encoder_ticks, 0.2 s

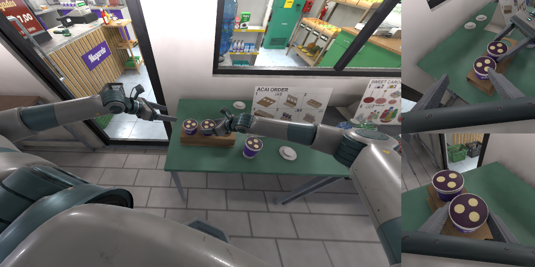R joints 75 15 -101 93 -126 28 26, 630 183 95, 27 72 -64, 94 -35 0, 83. L joints 3 82 -15 128 -116 37 16, 557 372 196, 66 -39 -64, -51 -86 1, 97. Torso joints 770. Base. Head 21 50. Camera 127 31 670, 59 23 -77, 36 -93 0
2906,2220,895,3110,614,2367,2345,83,2080,2977,1881,3506,731,2465,2225,97,770,0,0,2048,2289,2621

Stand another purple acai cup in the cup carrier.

2900,2219,896,3107,609,2366,2345,75,2080,2977,1881,3505,731,2465,2225,97,770,0,0,2048,2288,2621
